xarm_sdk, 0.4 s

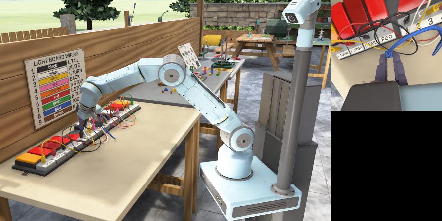R 698 -186 974, 31 -31 -90, -69 -73 1, 12. Base. Camera 631 1047 1460, -23 -91 -33, -97 24 0
arm.set_servo_cartesian([698.2, -186.2, 974.1, 179.4, -26.2, -43.2])
arm.set_gripper_position(137)
base.move(0.0, 0.0, 0.0)

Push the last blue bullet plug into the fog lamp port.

arm.set_servo_cartesian([741.1, -216.2, 932.6, 179.5, -39.4, -32.7])
arm.set_gripper_position(0)
base.move(0.0, -0.1, 0.0)
